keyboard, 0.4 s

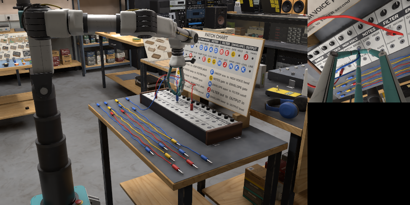R 113 494 1528, 0 100 0, -49 0 -87, 4, tips 0 -7 199, 9 4 199, -8 4 199. Base. Camera 607, -1 34 94, 100 2 0

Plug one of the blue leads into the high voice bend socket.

> a1 f10 x4 thumb 0 2 -1 index -3 -1 -1 middle 2 -1 -1
